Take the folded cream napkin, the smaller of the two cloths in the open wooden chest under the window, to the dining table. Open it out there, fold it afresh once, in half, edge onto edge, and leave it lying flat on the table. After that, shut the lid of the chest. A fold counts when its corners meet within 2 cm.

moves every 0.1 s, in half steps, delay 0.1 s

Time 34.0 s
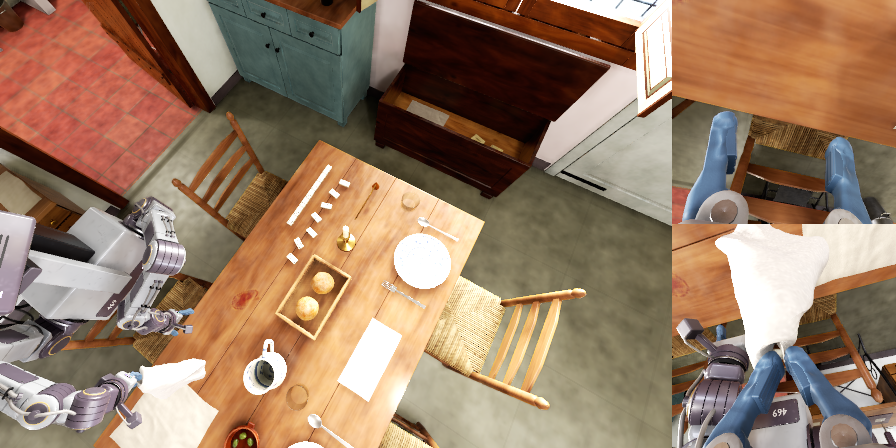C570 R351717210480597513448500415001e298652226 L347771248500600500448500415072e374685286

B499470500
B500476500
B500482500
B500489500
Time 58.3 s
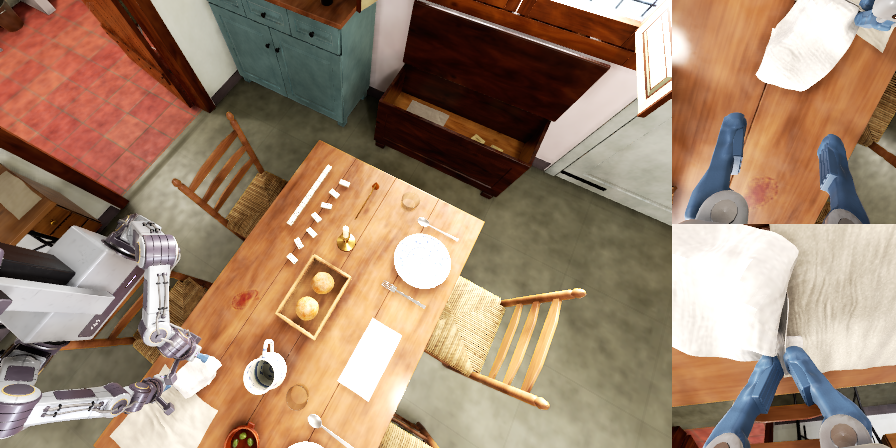C570 R338780197492600503457500410002e314670202 L371756223489596476409500542059e374677291

R535376515506576506500 L500500507466498515492
R538374517507588504500 L502500508462500518500
R538376517507592504500 L502500508461500519500
R535386515505594503500 L502498508462500518500
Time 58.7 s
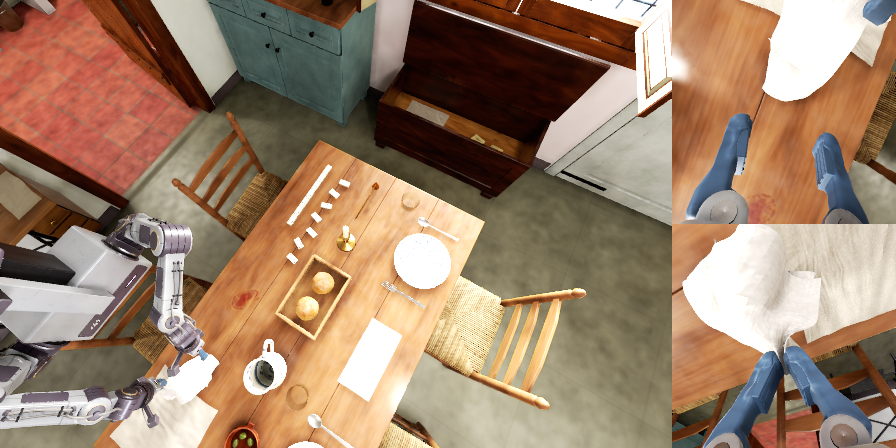C570 R342764199492599507433500426002e303661203 L371756224484592464409500541051e381681300

R530396512505596503500 L500498507462500518497
R525410509506596501500 L500498507465500517500
R521418507507596500500 L501498505465500517500
R518426505505594499500 L501498505468500516500
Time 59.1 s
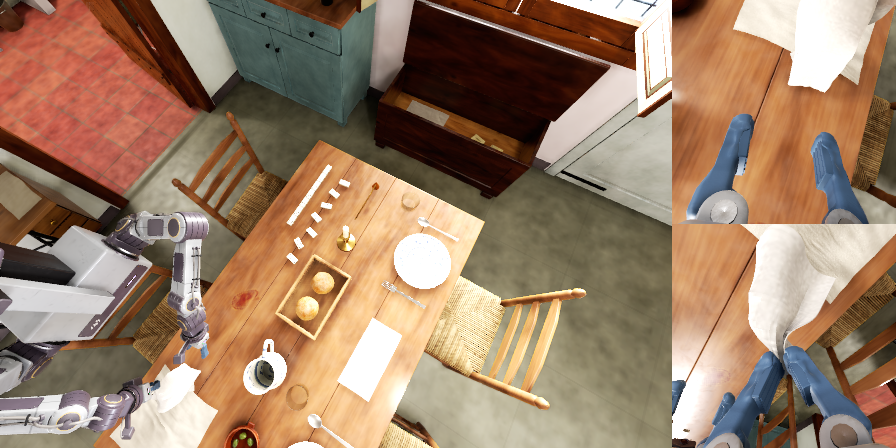C570 R348744201497599514404501474002e294657201 L371756225475579444409500541048e387687311

R516430504505594499500 L501498505468500516500
R517432503505594499500 L500498504468500516500
R516434504505594499500 L500498504466500515497
R517434503505594499500 L500498504467500513500
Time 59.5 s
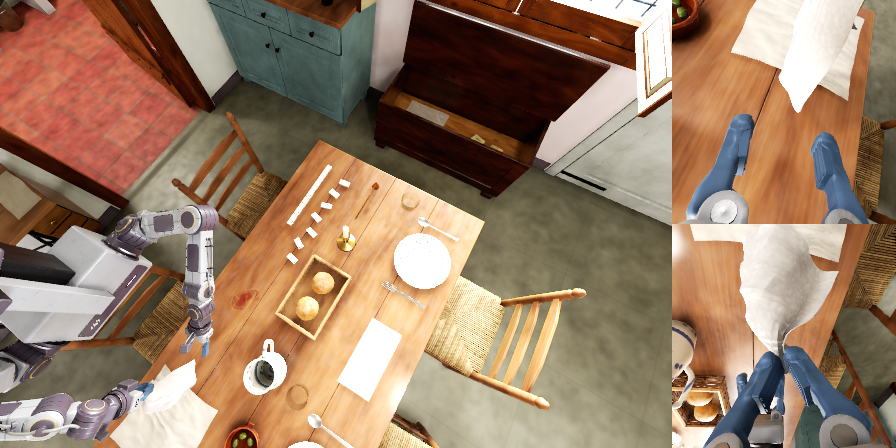C570 R350733202506599516403502524002e287655198 L371755226469566432409500541048e389694319

R515434502505592499500 L501498505469500514497
R514440503505584499500 L501498505471500514500
R512448502504574500500 L501498505474500513500
R510460503503556499500 L500498504481500510500
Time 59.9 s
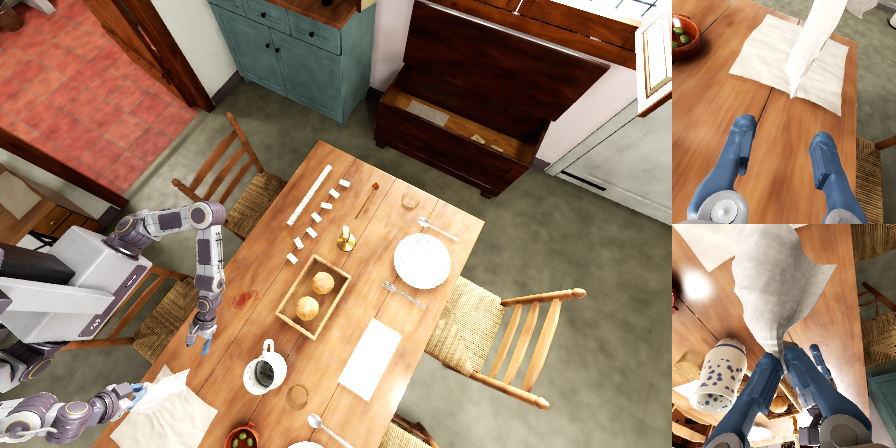C570 R353723202514598514426501567002e282655197 L371755226464551422409500541044e391701325

R506470501503540499500 L501498503484500507500
R503484502500524500500
R501492498
hold
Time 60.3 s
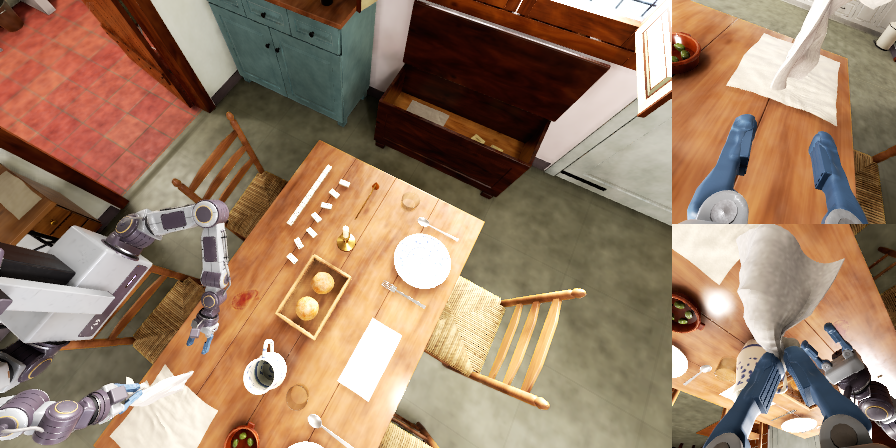C570 R354717203518598512446500584002e281654197 L371755227462542417409500541044e391705328

hold
R500500500
hold
hold
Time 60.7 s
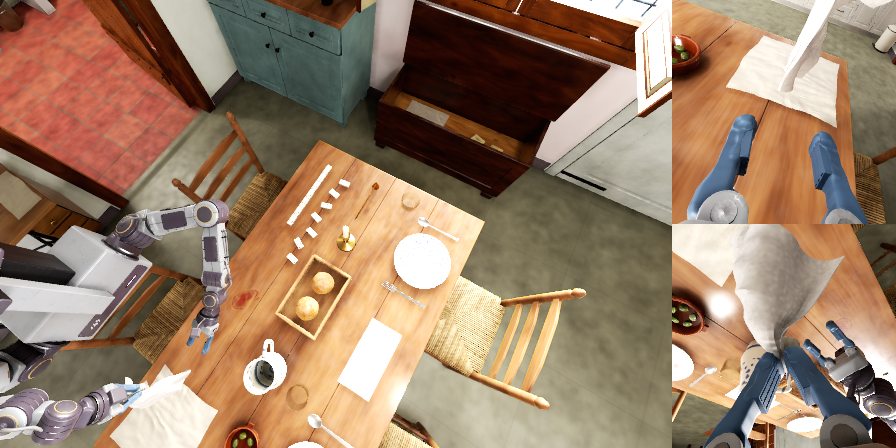C570 R354717203518598511448500585002e281654198 L371755227462541417409500541044e391706328

hold
hold
hold
hold
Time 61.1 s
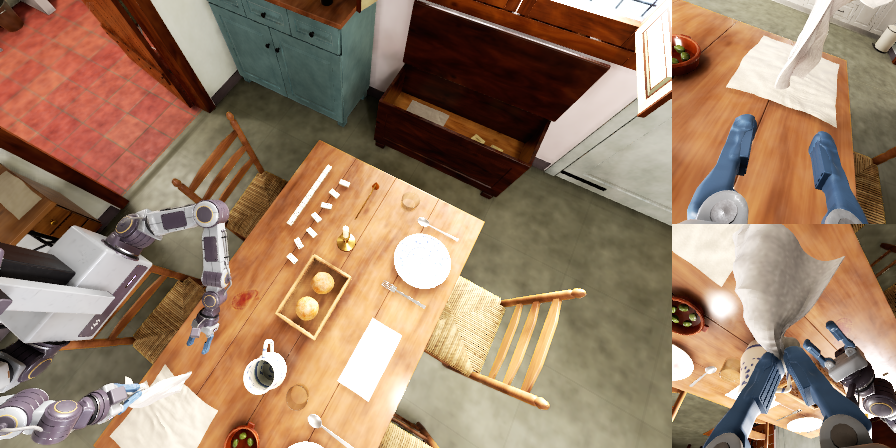C570 R354717203518598511447500585002e281654198 L371755227462541417409500541044e391706328

hold
hold
hold
hold
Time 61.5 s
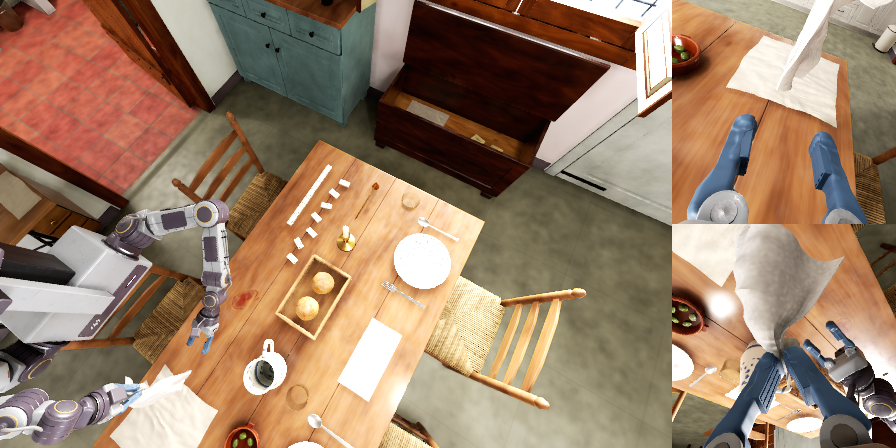C570 R354717203518598511447500585002e281654198 L371755227462541417409500541044e391706328

hold
hold
hold
hold
hold
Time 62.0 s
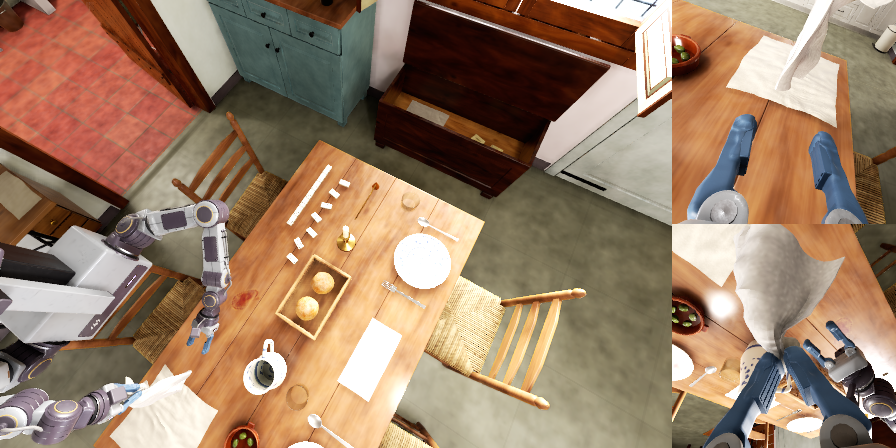C570 R354717203518598511447500585002e281654198 L371755227462541417409500541044e391706328

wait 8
L499500495500506500500
L499500486500512500497
L498500471500526500500
L498500460500538500494
L497500450500548500500
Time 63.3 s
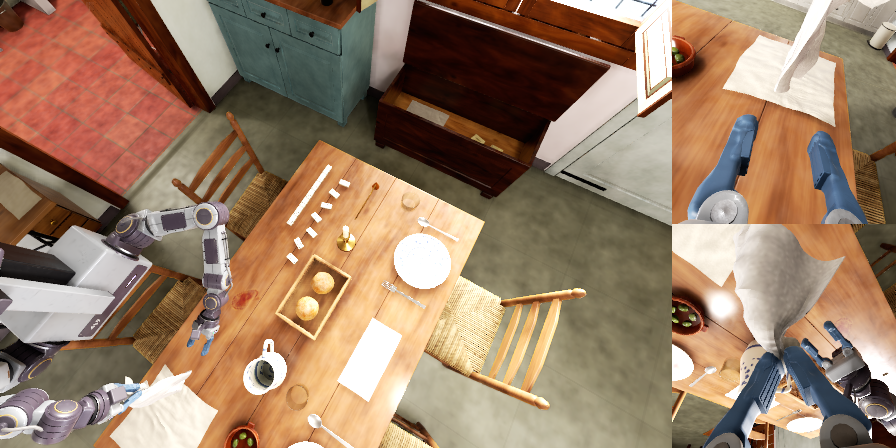C570 R354717203518598511447500585002e281654198 L371755225458541419411500546041e391705325

L494500446500550500500
L489502447500546500500
L482508451500536500500
L473514455500524500500
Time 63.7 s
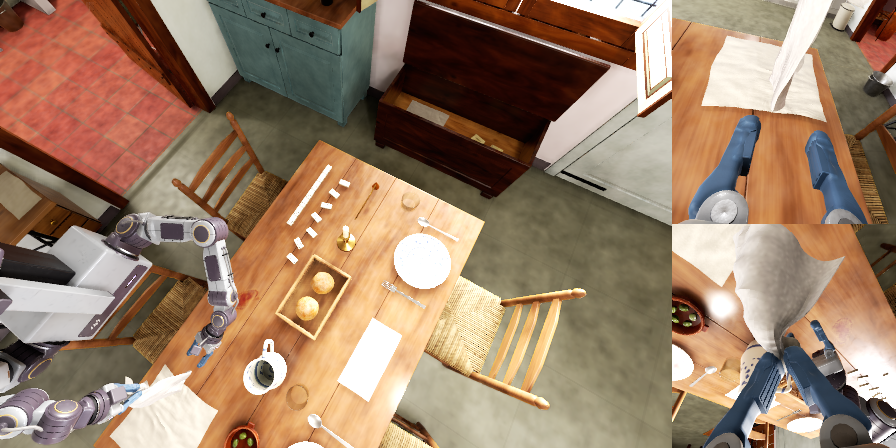C570 R354717203518598511447500585002e281654198 L371755217439541432426500567038e392706311

L467518458
L462520462
L464522466
L469518473
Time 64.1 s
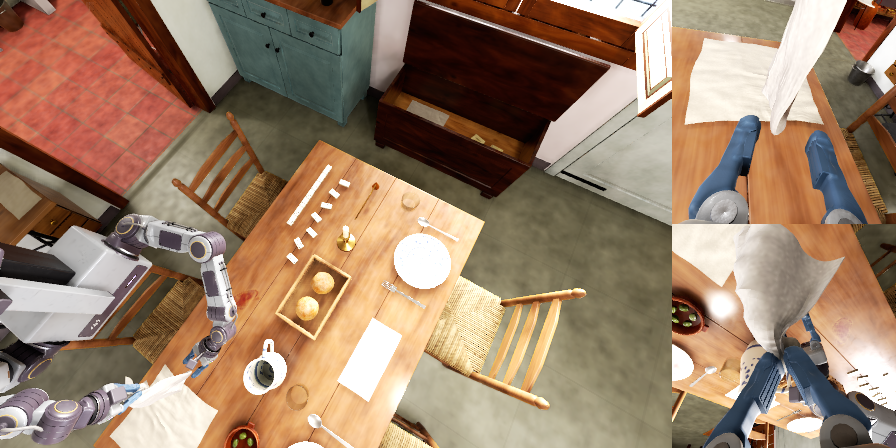C570 R354717203518598511447500585002e281654198 L366757210432541439434500575038e390709301

L477514480500500500462
hold
hold
L498502499
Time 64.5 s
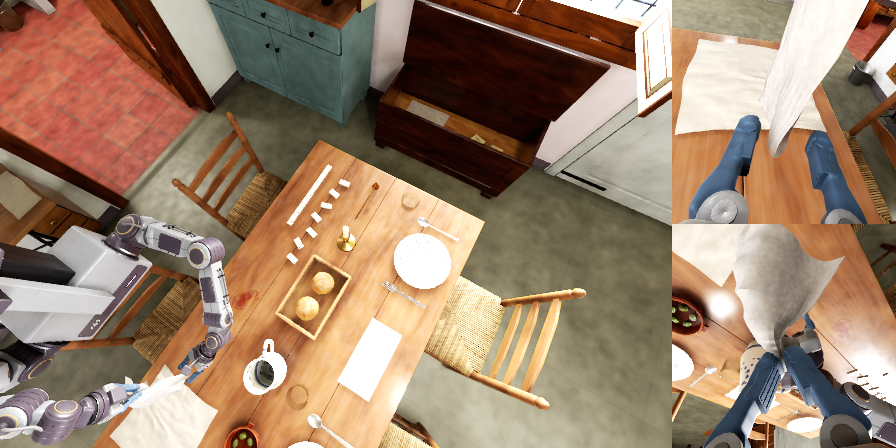C570 R354717203518598511447500585002e281654198 L362760207432541439434500575038e389710297

hold
hold
hold
hold
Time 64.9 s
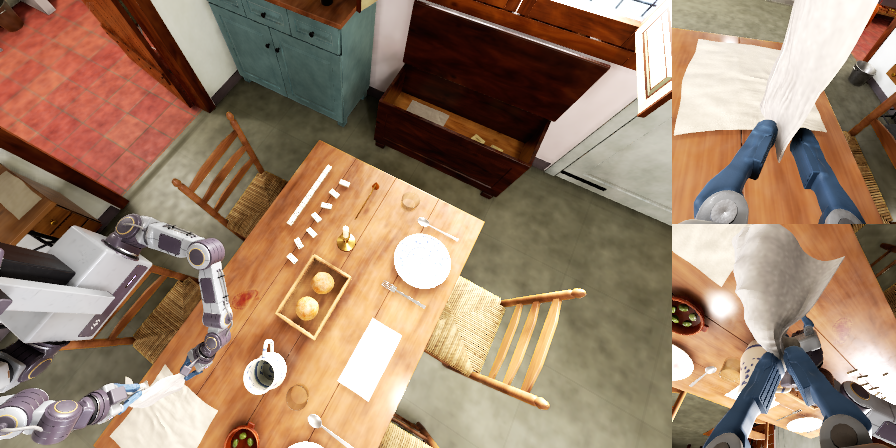C570 R354717203518598511447500585002e281654198 L362760207432541439434500575008e389711297

hold
hold
hold
hold
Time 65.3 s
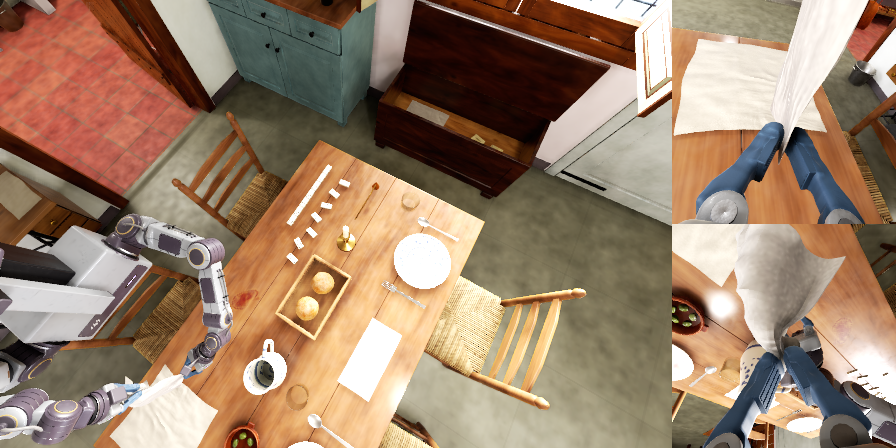C570 R354717203518598511447500585002e281654198 L362760207432541439434500575002e389711297

hold
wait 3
R500500500500498500500
R499504502500492500500 L500500504501500498500
R499508502500480500500 L501500510505498496500e503492511
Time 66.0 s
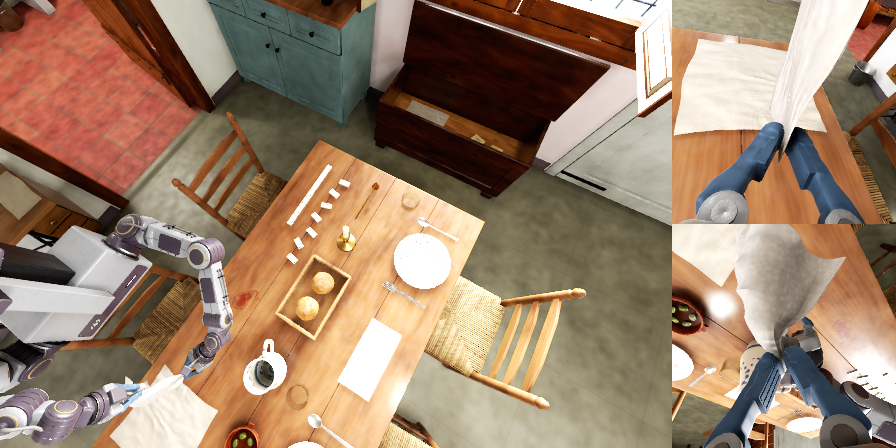C570 R354717203518598511447500585002e281654198 L362760207432541439433500575002e389711297

R495516504498460499500 L503498518510496490500e504482514
R492522507497440501500 L506498526517496487500e502464520
R491528508496422500500 L505496535522494482500
R488532509495410501500 L507496541523494481500
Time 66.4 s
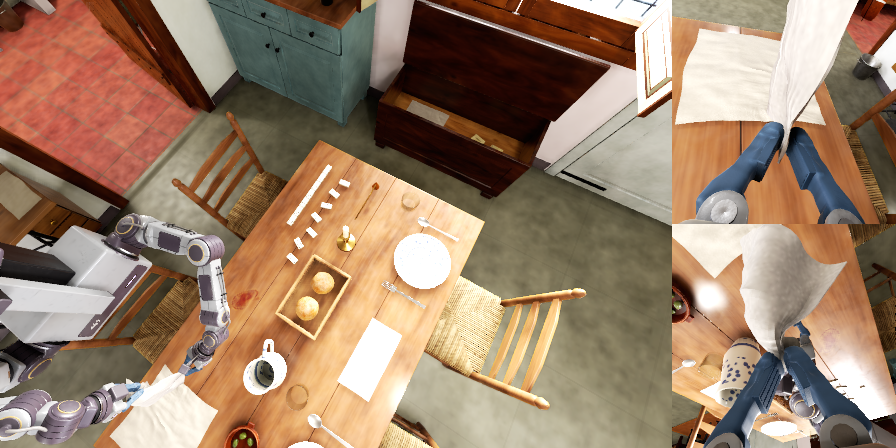C570 R353720203515598513430501572002e281654198 L362760209435547440432499573002e390708299

R488536509495404501500 L507496543524494479500
R488536509495400501500 L506496545526494478500
R488536509496400500500 L506496545526494478500
R488536509496400500500 L506496545526494478500
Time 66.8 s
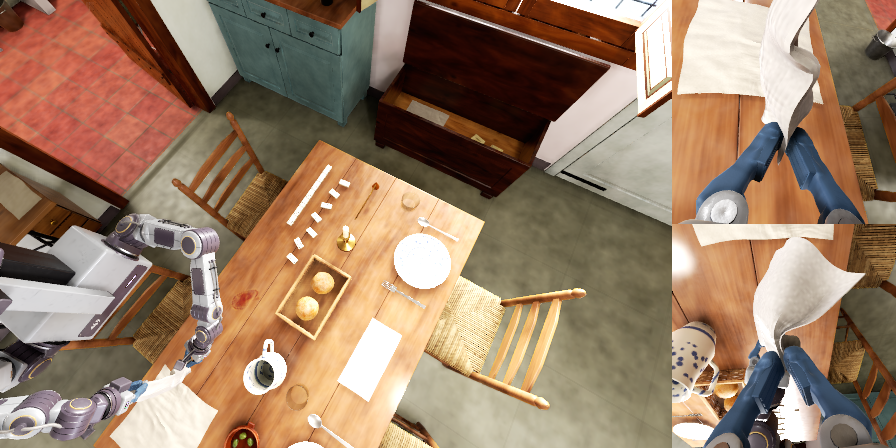C570 R351725205507599516404502528002e284654200 L363759216443561445429497571002e389699302

R488536509496400500500 L506496545526492478500
R486536508495400501500 L506496545526492478500
R487536506495400501500 L507496543526492478500
R487536506495400501500 L508496546526494478500
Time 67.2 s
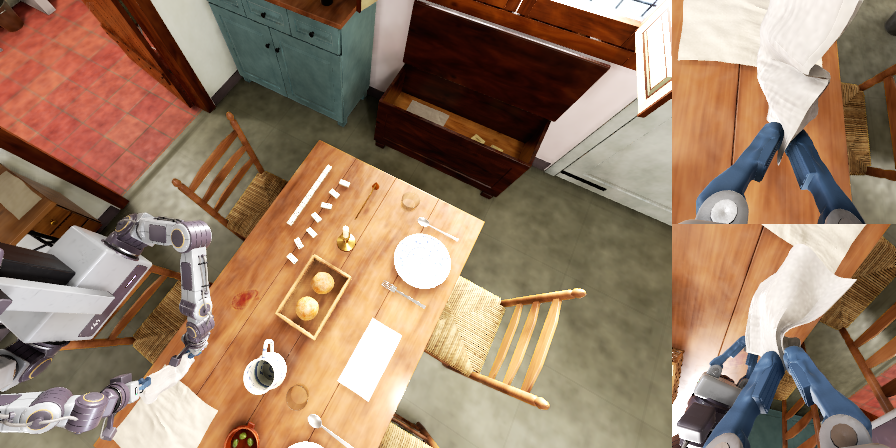C570 R349731206498599514403502475002e288654203 L364758223453574452426496567002e387691305

R489538507496400500500e531500550 L508498546526494478500
R489540507496398500500e530502552 L508498546526494478500
R489540507498398499500 L508500546527494476500
R489542507498398499500 L508502546527492476500
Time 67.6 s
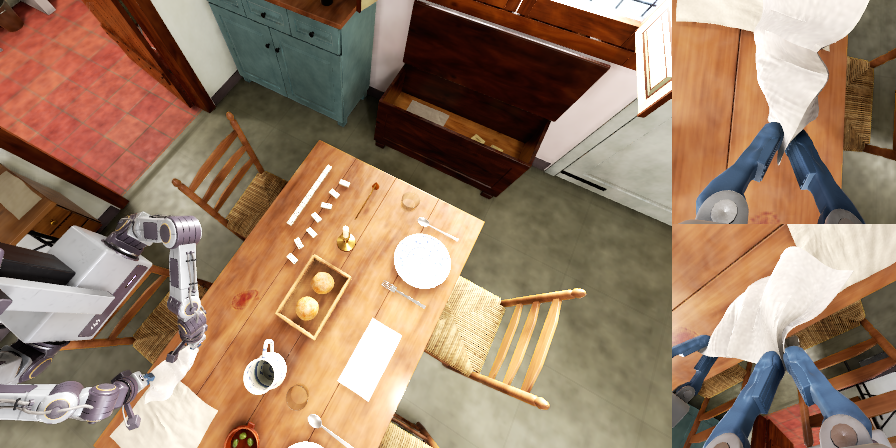C570 R348736207492599510425501434002e293654210 L365758229462584461424496564002e384683306

R489544507499398497500 L506502545527492476500
R489544507499398497500 L505504547526492478500
R489544507501398498500e521506528 L507504548526492478500
R489544507501398498500e516506512 L507504548526494478500
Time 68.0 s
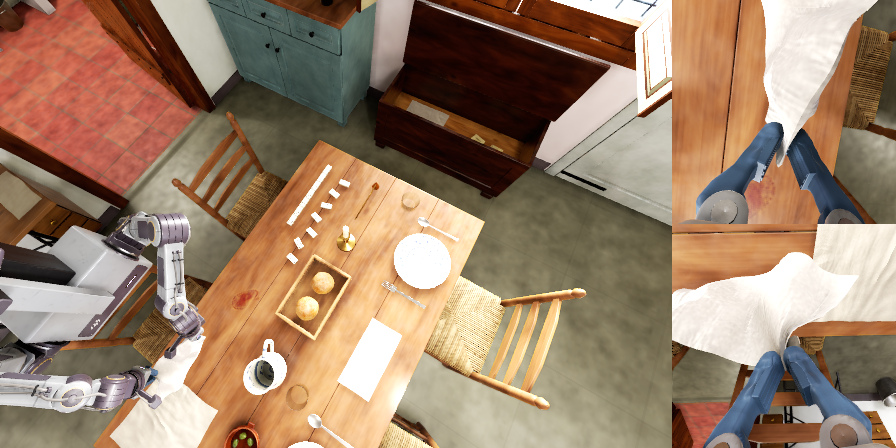C570 R346743208489599503477500403001e297655217 L366758237476593474420496560002e379676305

R491544508501398498500e513506494 L510502547526492478500
R491544508499396497500e512506486 L508502546527494476500
R491544508499396497500e511508485 L507502548527492476500e473476482
R491544508499398497500e514508492 L507502548526492478500
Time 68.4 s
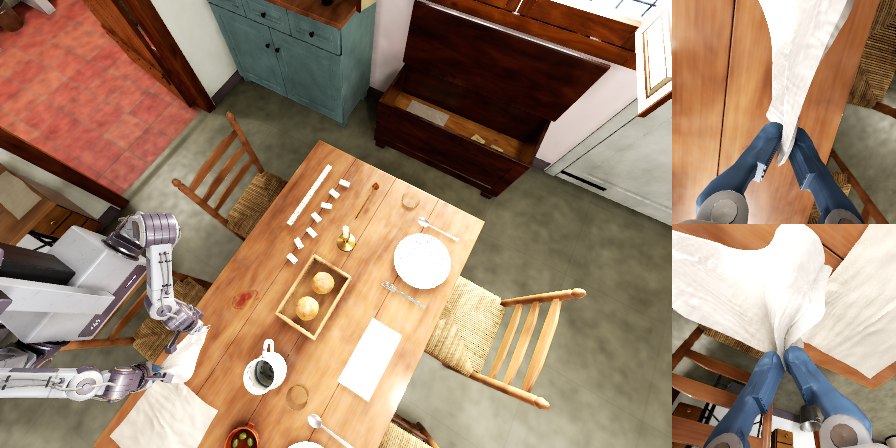C570 R344750210490599498531501405002e300656218 L367759245488598486418498557002e375671303

R490542506499402497500e513508494 L506502545525492480500
R492538507499410497500e513508494 L508502542524494482500
R494530503499428497500e509506496 L506502533521496484500
R495522504500448500500 L505502524514496487500
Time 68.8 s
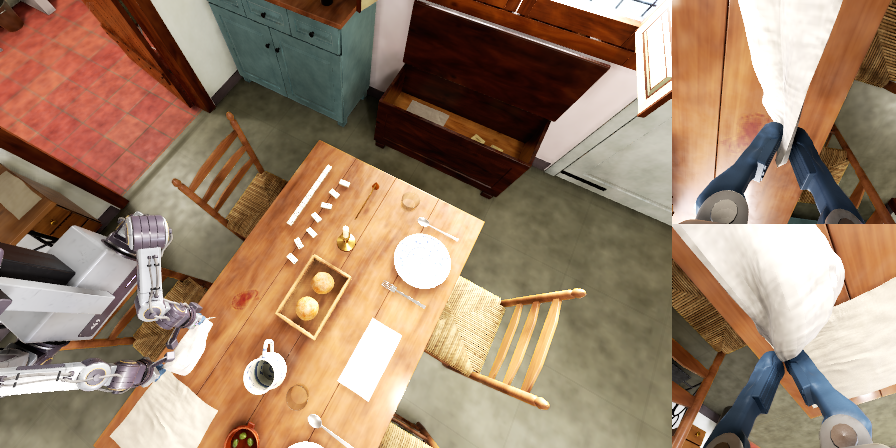C570 R343756211493600494570500429001e302657217 L368759251498600498415499553002e371668300

R498512503500468500500 L503500515
R499506502 L500500507
hold
hold
